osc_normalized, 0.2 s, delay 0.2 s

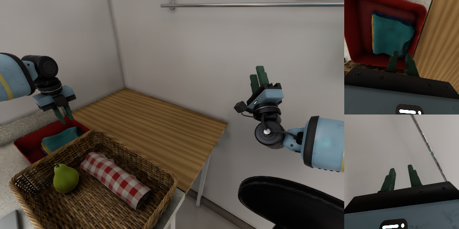R 698 -176 1214, 84 13 53, -52 -7 85, 33. L 577 513 1030, 1 0 -100, 90 -44 1, 20. Base. Head 10 35. Camera 168 15 1393, 81 14 -57, 17 -99 0

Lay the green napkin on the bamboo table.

[0.000, 0.000, 0.000, 0.000, 0.000, 0.000, 0.40, 0.000, 0.000, 0.000, 0.000, 0.000, 0.000, 0.63, 0.000, 0.000, 0.000, 0.000, 0.000]
